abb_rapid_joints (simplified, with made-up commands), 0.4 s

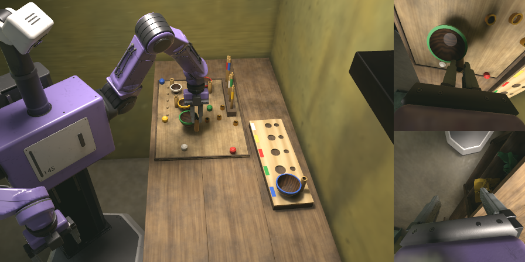R joints 158 40 38 133 -30 -76 81, 354 -161 182, 0 0 -100, 0 100 0, 94. L joints 155 12 -79 133 64 -59 -141, 170 513 107, 20 -17 -97, 63 78 0, 19. Torso joints 695. Base. Camera 930 -194 1058, -52 49 -70, 68 73 0
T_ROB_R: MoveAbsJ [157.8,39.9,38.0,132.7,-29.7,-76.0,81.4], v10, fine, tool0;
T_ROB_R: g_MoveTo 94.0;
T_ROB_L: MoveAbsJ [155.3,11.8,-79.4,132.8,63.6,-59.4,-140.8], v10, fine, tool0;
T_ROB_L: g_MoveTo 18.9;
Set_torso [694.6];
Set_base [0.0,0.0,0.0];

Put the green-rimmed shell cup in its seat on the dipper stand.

T_ROB_L: MoveAbsJ [149.0,8.6,-66.9,119.8,70.3,-62.8,-110.0], v300, fine, tool0;
T_ROB_L: g_MoveTo 0.0;
